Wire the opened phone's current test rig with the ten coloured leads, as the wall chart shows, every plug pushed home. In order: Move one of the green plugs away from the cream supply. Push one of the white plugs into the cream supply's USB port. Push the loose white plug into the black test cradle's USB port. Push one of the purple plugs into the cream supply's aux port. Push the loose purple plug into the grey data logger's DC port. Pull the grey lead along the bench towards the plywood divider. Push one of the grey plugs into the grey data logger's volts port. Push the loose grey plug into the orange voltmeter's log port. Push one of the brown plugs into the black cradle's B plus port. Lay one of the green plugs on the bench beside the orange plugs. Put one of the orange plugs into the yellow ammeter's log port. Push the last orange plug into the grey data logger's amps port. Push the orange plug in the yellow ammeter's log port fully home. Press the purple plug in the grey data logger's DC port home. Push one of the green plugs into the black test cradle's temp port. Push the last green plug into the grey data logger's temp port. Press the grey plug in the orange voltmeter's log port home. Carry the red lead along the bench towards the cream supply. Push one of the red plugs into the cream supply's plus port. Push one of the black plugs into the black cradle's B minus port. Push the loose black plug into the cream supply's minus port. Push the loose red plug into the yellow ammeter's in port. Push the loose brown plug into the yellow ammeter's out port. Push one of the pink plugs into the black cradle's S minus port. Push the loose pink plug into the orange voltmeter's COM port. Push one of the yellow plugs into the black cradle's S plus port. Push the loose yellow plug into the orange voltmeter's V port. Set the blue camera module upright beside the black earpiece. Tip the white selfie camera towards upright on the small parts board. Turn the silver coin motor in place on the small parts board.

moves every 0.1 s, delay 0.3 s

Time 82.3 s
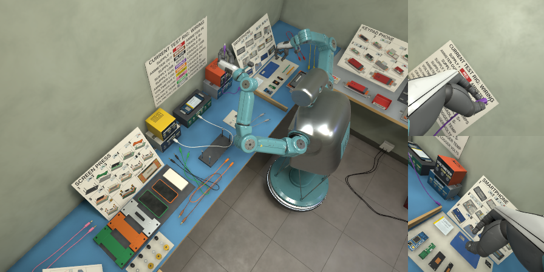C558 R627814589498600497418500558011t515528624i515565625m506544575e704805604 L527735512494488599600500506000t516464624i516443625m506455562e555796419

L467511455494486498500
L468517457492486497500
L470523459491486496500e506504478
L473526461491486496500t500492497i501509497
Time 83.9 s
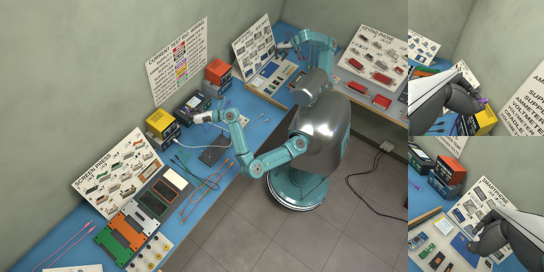C558 R627814589498600497418500558011t515528624i515565625m506544575e704805604 L485786456437541566572500569001t516465624i516443625m506455562e561810391

L501545498493495493500t501491497i501508497
L501545498494495493500i501507498
L500546499494496493500t501492498
L499545500494497493500i501508498
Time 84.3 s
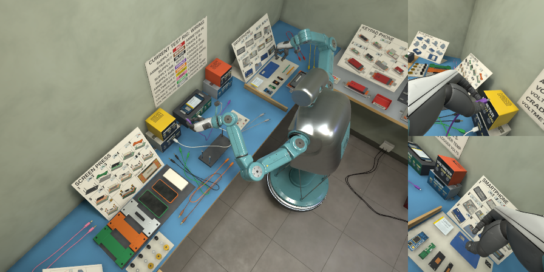C558 R628814589498600497418500558011t515528624i515565625m506544575e704805604 L486805454437553557567499574000t516464624i516443625m506455562e562814389

L497543502494497493500
L495541506494498494500
L493539509495499494500
L491537510496500495500
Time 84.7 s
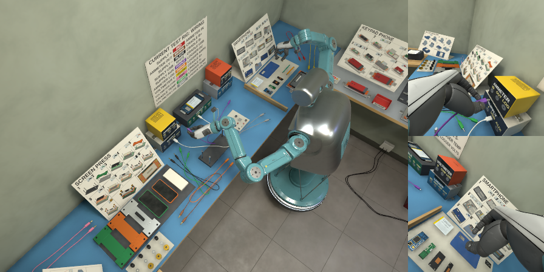C558 R627814589498600497418500558011t515528624i515565625m506544575e704805604 L485822454440563550563499577001t516464624i516443626m506455562e561818389

L490534511496501496500
L489534512496501496500
L489533513497502495500e493504513
L489533513497502496500
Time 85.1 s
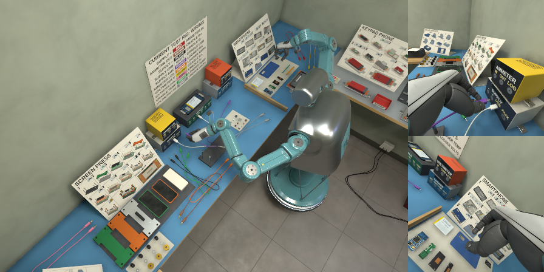C558 R627814589498600497418500558011t515528624i515565625m506544575e704805604 L481840459445571544563500577001t516464625i516443626m506455562e558821394

L488530513497501496500t501491497i502509497
L488528514497501497500t500492497i501508497
L488520512498501498500
L489512510
